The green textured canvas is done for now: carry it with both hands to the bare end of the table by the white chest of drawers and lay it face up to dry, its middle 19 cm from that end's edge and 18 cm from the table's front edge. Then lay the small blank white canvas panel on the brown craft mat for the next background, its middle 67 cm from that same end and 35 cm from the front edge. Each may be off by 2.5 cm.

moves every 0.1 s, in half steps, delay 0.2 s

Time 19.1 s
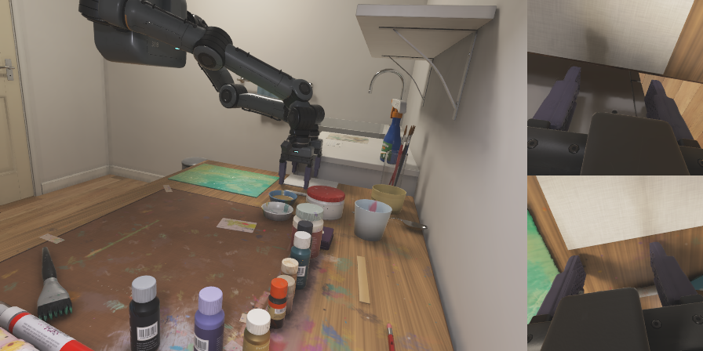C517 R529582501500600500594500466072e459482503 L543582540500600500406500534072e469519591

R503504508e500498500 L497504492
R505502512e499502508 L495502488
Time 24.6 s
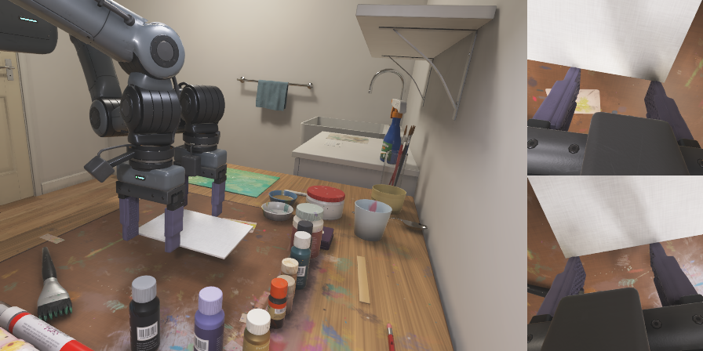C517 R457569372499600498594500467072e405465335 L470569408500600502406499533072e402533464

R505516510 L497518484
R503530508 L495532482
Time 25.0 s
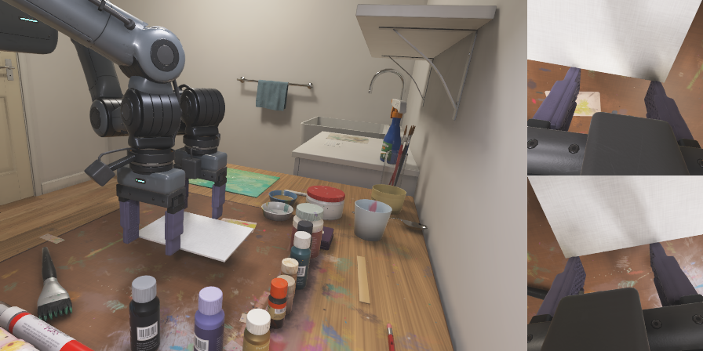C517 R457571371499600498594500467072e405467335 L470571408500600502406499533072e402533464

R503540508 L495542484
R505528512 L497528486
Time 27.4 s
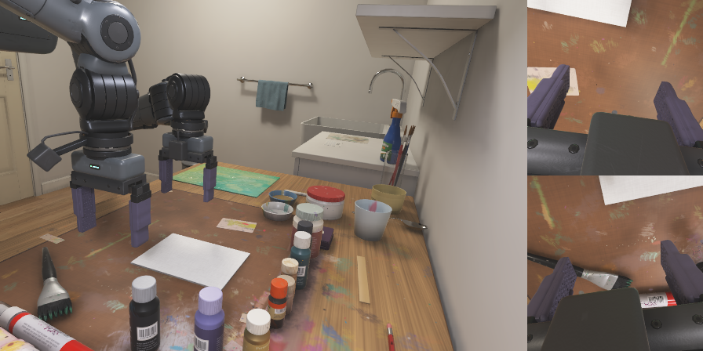C517 R443565367500600500594500467094e396462321 L461565417500600500406500533094e393537469

hold
hold
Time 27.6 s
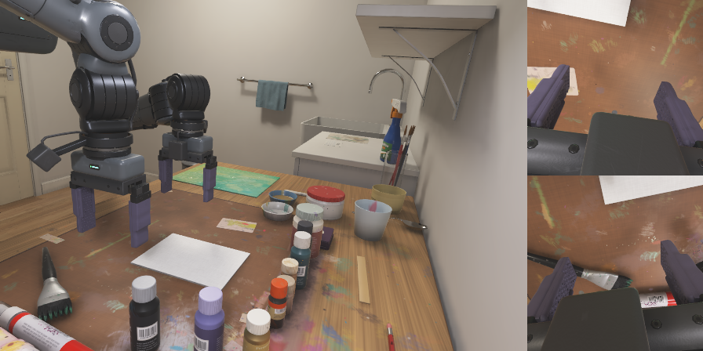C517 R443565367500600500594500467094e396462321 L461565417500600500406500533094e393537469

L500500498
hold
hold
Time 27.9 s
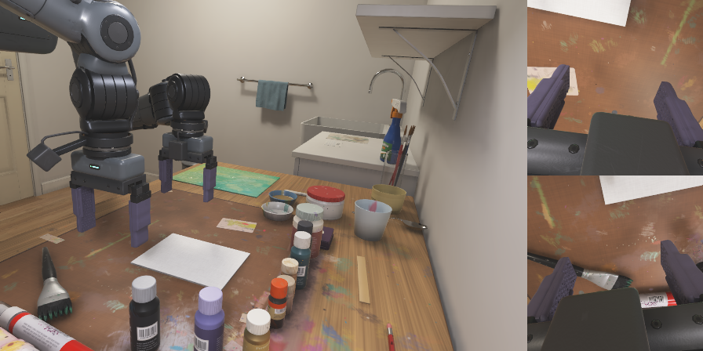C517 R443565367500600500594500467094e396462321 L461565417500600500406500533094e393537469

hold
hold
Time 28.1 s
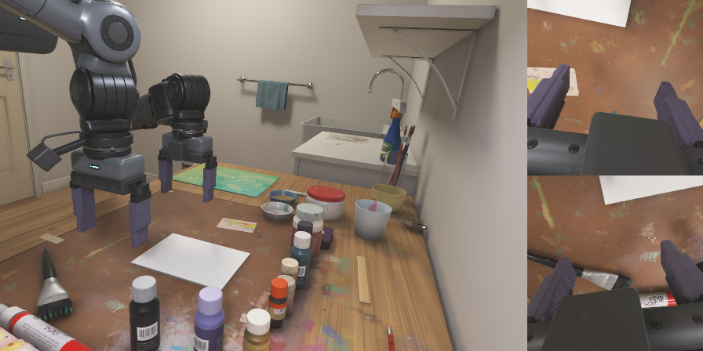C517 R443565367500600500594500467094e396462321 L461565417500600500406500533094e393537469

hold
hold
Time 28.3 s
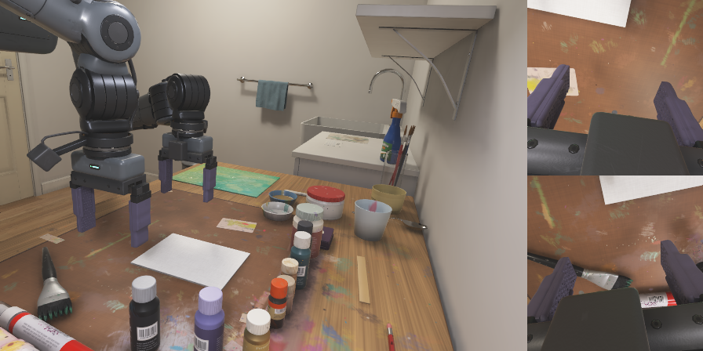C517 R443565367500600500594500467094e396462321 L461565417500600500406500533094e393537469

hold
hold
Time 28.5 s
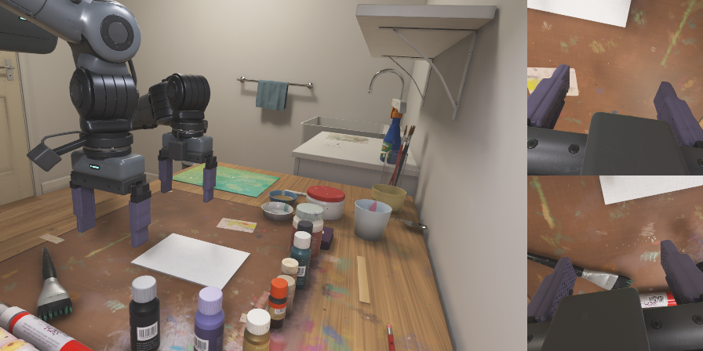C517 R443565367500600500594500467094e396462321 L461565417500600500406500533094e393537469

hold
hold
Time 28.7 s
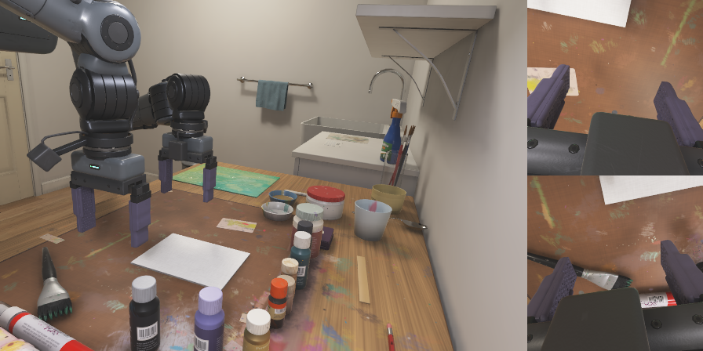C517 R443565367500600500594500467094e396462321 L461565417500600500406500533094e393537469

done
